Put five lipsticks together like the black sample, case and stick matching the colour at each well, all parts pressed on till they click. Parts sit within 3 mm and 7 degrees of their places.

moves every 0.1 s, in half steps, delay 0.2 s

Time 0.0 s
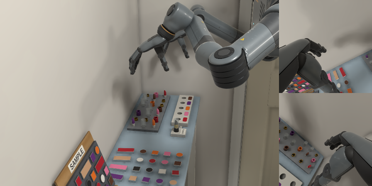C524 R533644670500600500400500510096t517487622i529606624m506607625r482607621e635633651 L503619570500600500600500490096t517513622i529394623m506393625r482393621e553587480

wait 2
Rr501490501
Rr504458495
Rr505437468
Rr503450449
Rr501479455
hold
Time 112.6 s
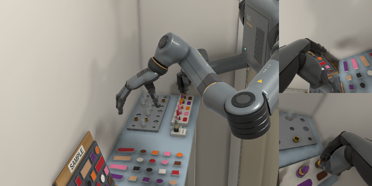C524 R544688668499600501455499590002t517537623i524556624m506555624r487541557e644626633 L492631520499600500600501505096t517513622i529394623m506393625r482393621e555600440

R501538502
R502538499
Rt501511497i500495498m500495498
Rt501506499i500498500m500498500r500500502
Rr500499503
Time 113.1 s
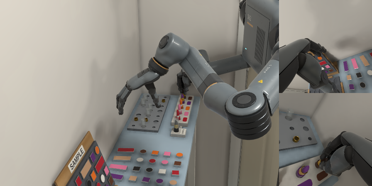C524 R544688668499600502456498590003t517536623i524555624m506554623r486543556e643626633 L493631520499600500600501505096t517513622i529394623m506393625r482393621e555600440

R502534499t501505499
R500526500t500503500i500498499m500499500r500500499
R497500502t500501499i500496498m500500499
R499486498t500502499i500499499m500502500r500501498
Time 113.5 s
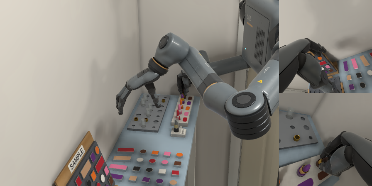C524 R544690668499600501456499590007t517533624i525559626m506555624r487542558e643626633 L493631520499600500600501505096t517513622i529394623m506393625r482393621e555600440

R501480497t500501499i500500499m500503500
R501484497t500500499i500500499m500503500
R501494502t500498499i500501499m500504500
R501504502m500504500
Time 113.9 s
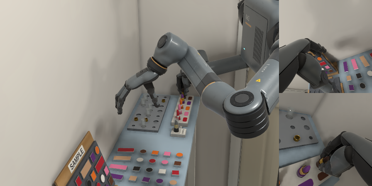C524 R544689668500600500456500590010t516531624i525560625m506556623r486543557e643626633 L492631521500600500600500505096t517513622i529394623m506393625r482393621e555600440

R501510502t501499500
R500510500t501500500i500502500m500503500r500499502
Rm500502501r500499505
Ri500502500m500502501r500498506
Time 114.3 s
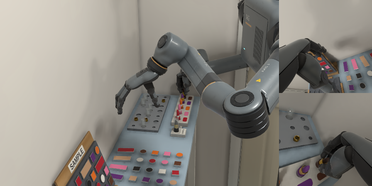C524 R544689668500600500456500590014t516530623i525560624m506560623r486543556e644626633 L492631521500600500600500505096t517513622i529394623m506393625r482393621e555600440

Rt500501501i500500501m500500501r500498508
Rt500503501i500497501m500496501
Rt500504500
Rt500505500i500495500m500496500
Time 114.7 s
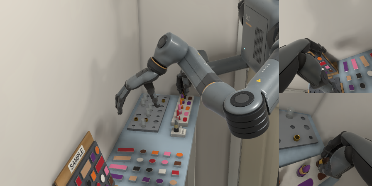C524 R544690668500600500456500590016t517530623i525563624m506562624r487540563e643626633 L492631521500600500600500505096t517513622i529394623m506393625r482393621e555600440

R499502498t500503499i500498499m500499499
Rt501509497i500496498m500496497r500501498
R500500500t501514495i499493497m500494496r500500497
Rt501515495m500493497r500500497
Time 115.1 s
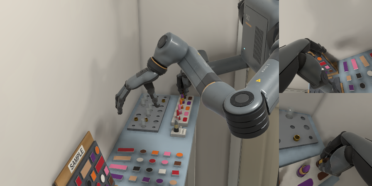C524 R544690668500600500456500590010t517532624i525559625m506559625r487540567e643626633 L492631521500600500600500505096t517513622i529394623m506393625r482393621e555600440

Ri499492498r500500497
R500498500r500500497
R500496500r500500497
R500490500r500500497
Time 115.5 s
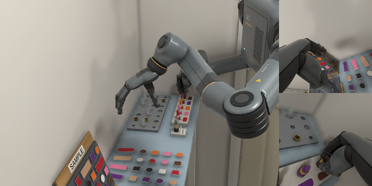C524 R544690668500600500456500590008t517535623i525559625m506559624r487540563e643626633 L492631521500600500600500505096t517513622i529394623m506393625r482393621e555600440

R500486500
R500488500t502513496r500501497
hold
hold
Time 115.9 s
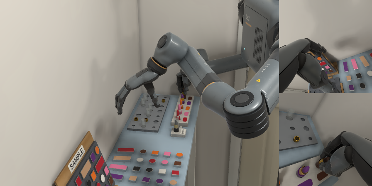C524 R544688668500600500456500590008t517534623i525559625m506558624r487540560e644626633 L492631521500600500600500505096t517513622i529394623m506393625r482393621e555600440

Rr500501499
R500502500t501511497i500494498m500495498
R500508500t500504499i500498499m500498499
R502516499t500499500i500501500m500501500r500499501
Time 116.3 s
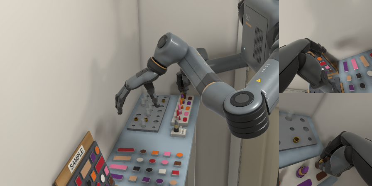C524 R544687668500600500456500590008t517534623i525559625m506558624r487542557e644625633 L492631521500600500600500505096t517513622i529394623m506393625r482393621e555600440

R502514499t500499500i500501500
R500508500t500499500i500502500m500502500
Rt500498500i500502500m500502500
R500502500t500495500i501506500m500506500r500500501
